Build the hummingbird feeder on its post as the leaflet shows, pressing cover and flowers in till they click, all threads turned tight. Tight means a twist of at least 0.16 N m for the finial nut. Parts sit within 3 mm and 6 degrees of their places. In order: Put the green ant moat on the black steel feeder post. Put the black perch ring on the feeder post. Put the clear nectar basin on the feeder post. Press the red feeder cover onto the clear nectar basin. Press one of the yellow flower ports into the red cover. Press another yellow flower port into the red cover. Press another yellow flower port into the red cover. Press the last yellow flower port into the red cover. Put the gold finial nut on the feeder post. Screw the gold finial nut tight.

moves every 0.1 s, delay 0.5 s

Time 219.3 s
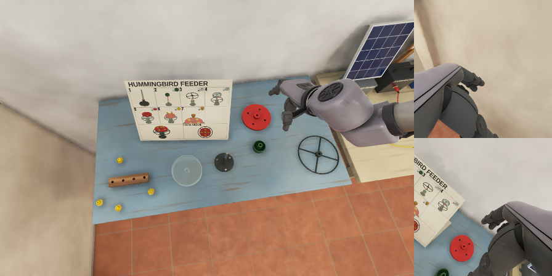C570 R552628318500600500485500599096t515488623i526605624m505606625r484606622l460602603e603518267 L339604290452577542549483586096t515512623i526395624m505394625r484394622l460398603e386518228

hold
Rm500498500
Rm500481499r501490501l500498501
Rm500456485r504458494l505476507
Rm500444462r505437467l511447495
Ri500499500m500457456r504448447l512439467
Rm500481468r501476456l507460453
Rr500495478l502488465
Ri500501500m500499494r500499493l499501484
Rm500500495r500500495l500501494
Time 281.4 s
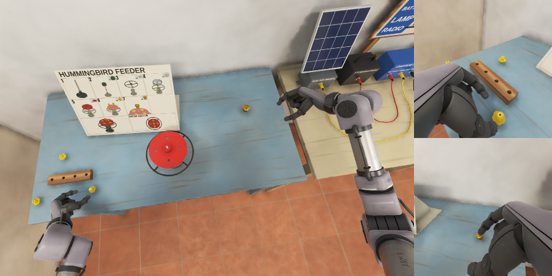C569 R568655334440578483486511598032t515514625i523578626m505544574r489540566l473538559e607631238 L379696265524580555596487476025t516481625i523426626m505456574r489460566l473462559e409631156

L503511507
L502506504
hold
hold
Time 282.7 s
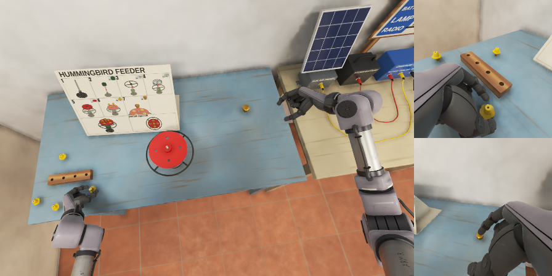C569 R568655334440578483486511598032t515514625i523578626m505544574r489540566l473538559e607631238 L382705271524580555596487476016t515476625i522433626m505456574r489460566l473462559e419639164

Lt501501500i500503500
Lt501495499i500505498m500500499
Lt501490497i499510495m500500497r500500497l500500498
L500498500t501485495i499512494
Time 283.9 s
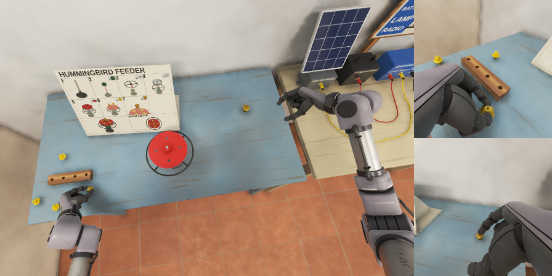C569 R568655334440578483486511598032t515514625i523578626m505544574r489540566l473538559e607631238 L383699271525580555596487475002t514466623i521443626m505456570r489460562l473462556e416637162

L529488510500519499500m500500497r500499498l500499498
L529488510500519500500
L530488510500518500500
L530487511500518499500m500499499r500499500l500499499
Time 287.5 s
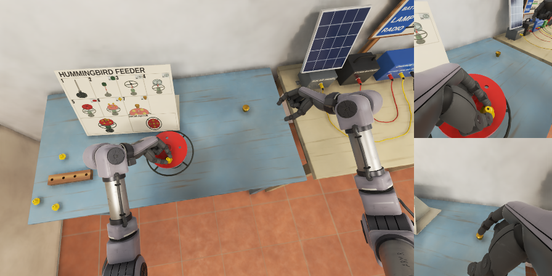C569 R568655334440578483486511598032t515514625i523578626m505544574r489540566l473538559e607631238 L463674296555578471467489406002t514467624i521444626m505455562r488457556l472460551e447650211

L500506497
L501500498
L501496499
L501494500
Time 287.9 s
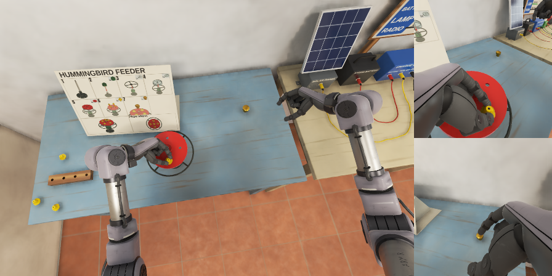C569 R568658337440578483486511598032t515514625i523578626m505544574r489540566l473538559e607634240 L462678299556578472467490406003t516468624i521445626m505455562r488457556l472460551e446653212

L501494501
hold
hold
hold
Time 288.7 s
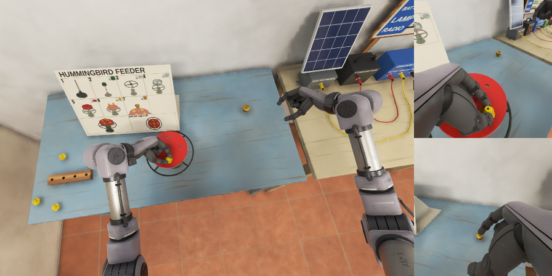C569 R570656335440578482486511598032t515514625i523578626m505544574r489540566l473538559e610631239 L465674297555578472467489406003t515467624i521444626m505455562r488457556l472460551e450650212

L497493501t500501500i500499500
L492486503i500499500
L480480507500498500500t500505500i500495500m500500501
L467480508500494499500t500508500i501490499m500501505r500502504l500501504
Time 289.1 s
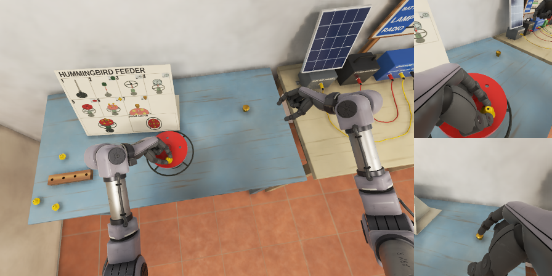C569 R568655334440578483486511598032t515514625i523578626m505544574r489540566l473538559e608631238 L463674296555578471467489406005t514469624i521443626m505455562r488457556l472460551e448650211

L455491504500489499500t500510500i501488500m500501506r500503506
L448504499500485500500t501506500i501491500m500500506r500502507l500501504
L446511496499483500500m500500506r500501506l500501504
L446512496500482499500t500499500m500500505r500500504l500501504
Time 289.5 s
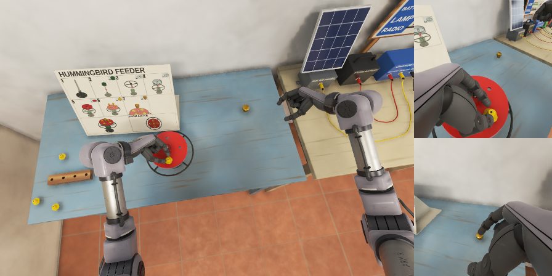C569 R568655334440578483486511598032t515514625i523578626m505544574r489540566l473538559e607631238 L461670297556578472467489406006t514470624i521442626m505455562r488457556l472460551e446649212

L445512497500482499500t500499500m500501504l500501503
L447512497500482500500r500500501l500501502
L446512497500481500500
L447512497500482500500m500500501
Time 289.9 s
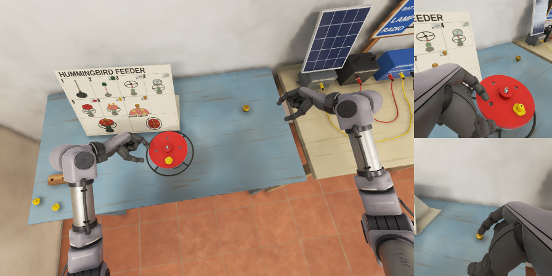C569 R570656335440578482485511598032t515514625i523578626m505544574r489540566l473538559e610631239 L443668300560578482485489402021t515479624i523430626m505456569r489460562l473461555e427647208

L446512497500482500500
L447512497500482500500
L447512497500482500500
L447513497500482500500
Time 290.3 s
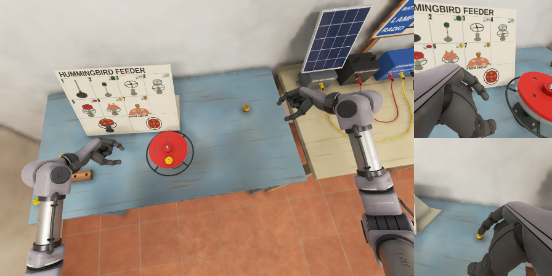C569 R568655334440578483486511598032t515514625i523578626m505544574r489540566l473538559e608631238 L414673298564577500515488402020t515478624i523429626m505457574r489460566l473463559e401637193

L448512497500482500500
L448512497500482500500
L448512497500482500500
L448512498499482500500
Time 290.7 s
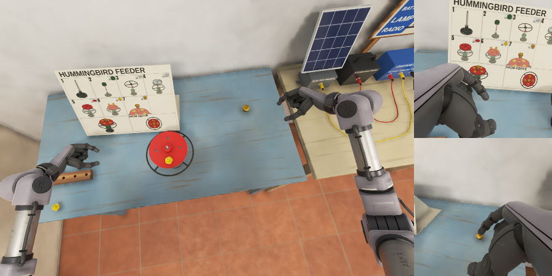C569 R568655334440578483486511598032t515514625i523578626m505544574r489540566l473538559e608631238 L393678298562577515537488408020t515478624i523429626m505457574r489460566l473463559e393631189

L448513498499482500500
L448513498499482501500
L450515498499482501500
L456517501500483500500
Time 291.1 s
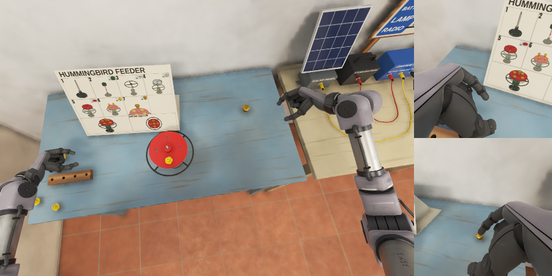C569 R568655334440578483486511598032t515514625i523578626m505544574r489540566l473538559e608631238 L370683297557576531560487421020t515478624i523429626m505457574r489460566l473463559e388626188

L476520507500489500500
L498522512499495501500
L507516509
hold
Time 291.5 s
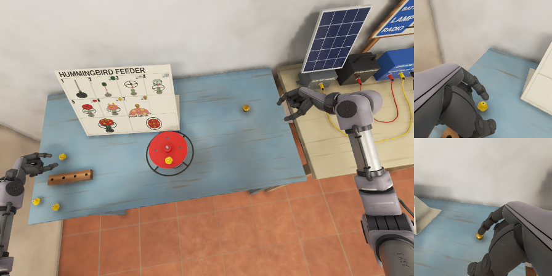C569 R568655334440578483486511598032t515514625i523578626m505544574r489540566l473538559e608631238 L346687297547577544579486440020t515478624i523429626m505457574r489460566l473463559e387625193

hold
hold
hold
hold
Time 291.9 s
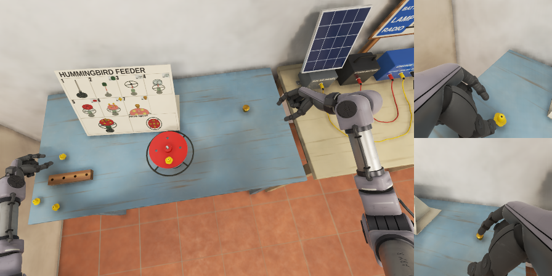C569 R570656335440578483486511598032t515514625i523578626m505544574r489540566l473538559e610631239 L340696301541576550586486451020t515478624i523429626m505457574r489460566l473463559e393628205

hold
L501501501
hold
L500500500
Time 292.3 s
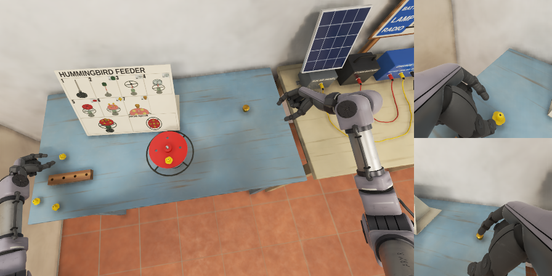C569 R568655334440578483486511598032t515514625i523578626m505544574r489540566l473538559e608631238 L338696300540577550586486451020t515478624i523429626m505457574r489460566l473463559e391629206

hold
hold
L504507504
L507513509
L508515511
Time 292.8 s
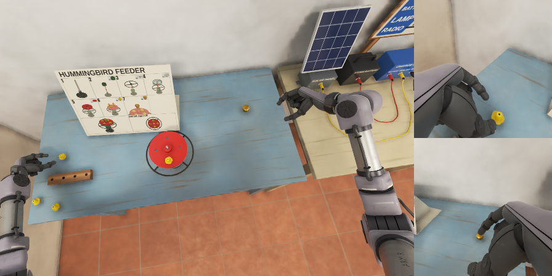C569 R568655334440578483486511598032t515514625i523578626m505544574r489540566l473538559e607631238 L339696300540577550586486451020t515478624i523429626m505457574r489460566l473463559e392629206

L507514510
L505511508
L505510506
L503506503
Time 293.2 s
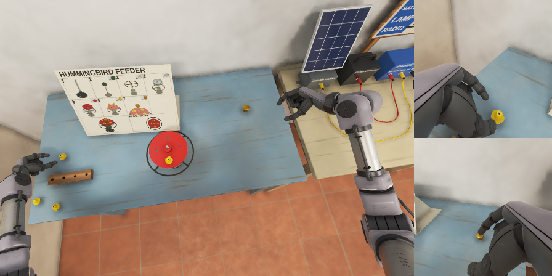C569 R568655334440578483486511598032t515514625i523578626m505544574r489540566l473538559e608631238 L339698301540577550586486451020t515478624i523429626m505457574r489460566l473463559e392629207

L501502501
hold
hold
hold
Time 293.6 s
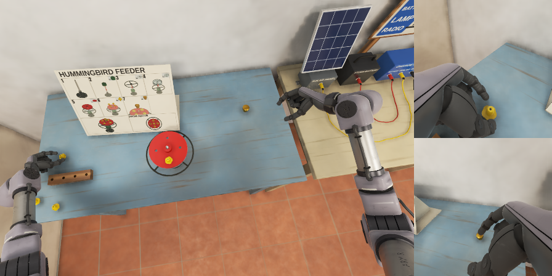C569 R568655334440578483486511598032t515514625i523578626m505544574r489540566l473538559e607631238 L343704306540577550586486451020t515478624i523429626m505457574r489460566l473463559e396630216

L500500500
hold
L499500500
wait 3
Lt500499500i500503500
Lt500496500i499506500
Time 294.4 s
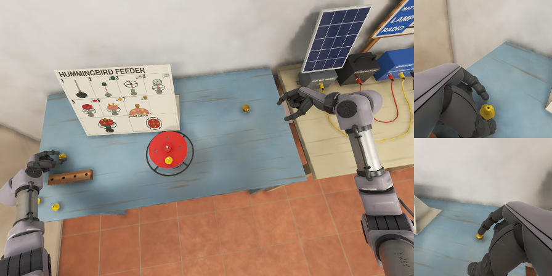C569 R568655334440578483486511598032t515514625i523578626m505544574r489540566l473538559e607631238 L343705306540577550586486451020t515478624i523429626m505457574r489460566l473463559e397630217

hold
Lt500496500i500506500
Lt500496500i500506500
Li500506500
Lt500496500i500506499
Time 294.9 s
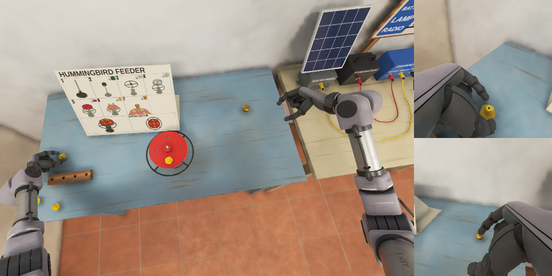C569 R568655334440578483486511598032t515514625i523578626m505544574r489540566l473538559e607631238 L343705306540577550586486451018t515477624i522432626m505457574r489460566l473463559e397630217

Lt500496500i500506499
Lt500496500i500506500
Lt500496500
Lt500497499i500503499m500500499
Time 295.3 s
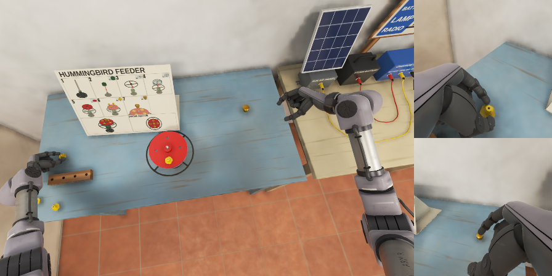C569 R568655334440578483486511598032t515514625i523578626m505544574r489540566l473538559e607631238 L343705306540577550586486451010t515473624i522438626m505457574r489460566l473463559e397630217

Lt501492497i500507496m500500497r500500498l500499498
Lt501486496i499512494r500500497l500500497
Lm500500497
L500497500i499514494m500500497r500500497l500500498
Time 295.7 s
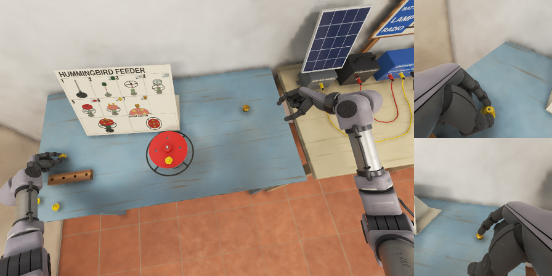C569 R568655334440578483486511598032t515514625i523578626m505544574r489540566l473538559e607631238 L342705306540577550586486451004t515469624i521444626m505457574r489460566l473463559e397630217

L500486500i499515494m500500497r500500497l500500498
L502474500500501500500t503488497m500500497l500500498
L510465500500504500500m500500497r500500497l500500498
L521463501500507500500
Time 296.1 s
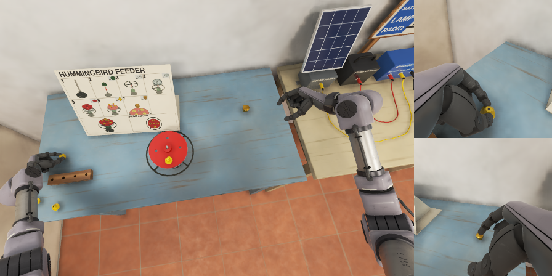C569 R568655334440578483486511598032t515514625i523578626m505544574r489540566l473538559e607631238 L343705306540577550586486451002t514467624i521444625m505457572r489460563l473462557e397630217

L535469501500511499500t502488496m500500497r500499497l500499498
L546477502500515499500
L551480502501517499500m500500497l500499498
L551481502501517499500m500499498r500499499
